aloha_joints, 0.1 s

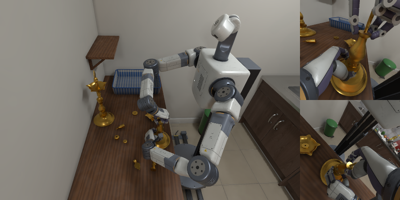R joints 79 -6 -94 79 115 -99 -110, 347 102 978, 0 0 -100, -96 -29 0, 24, tips 15 26 124, 24 63 125, 7 68 125, -10 40 66, -22 39 59. L joints 45 52 -85 93 -44 49 134, 350 108 851, -63 -44 -64, -50 86 -10, 39, tips 15 -20 124, 24 -77 125, 6 -71 125, -10 -43 56, -22 -42 51. Torso joints 769. Base. Camera 476 770 1721, -6 -76 -64, -100 5 4
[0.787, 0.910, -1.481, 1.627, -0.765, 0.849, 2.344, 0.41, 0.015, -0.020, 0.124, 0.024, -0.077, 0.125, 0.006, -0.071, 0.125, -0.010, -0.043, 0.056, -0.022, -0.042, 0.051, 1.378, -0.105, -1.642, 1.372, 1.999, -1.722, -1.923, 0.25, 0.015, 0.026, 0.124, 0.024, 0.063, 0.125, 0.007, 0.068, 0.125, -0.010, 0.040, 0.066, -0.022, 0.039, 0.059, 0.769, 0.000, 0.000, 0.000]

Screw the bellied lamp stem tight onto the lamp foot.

[0.797, 0.904, -1.490, 1.628, -0.775, 0.844, 2.363, 0.25, 0.019, -0.051, 0.115, 0.022, -0.064, 0.123, 0.005, -0.055, 0.120, -0.010, -0.043, 0.056, -0.022, -0.042, 0.051, 1.351, 0.027, -1.603, 1.487, 2.003, -1.507, -1.589, 0.23, 0.015, 0.028, 0.124, 0.023, 0.063, 0.125, 0.007, 0.067, 0.125, -0.010, 0.040, 0.066, -0.021, 0.039, 0.058, 0.769, 0.000, 0.000, 0.000]
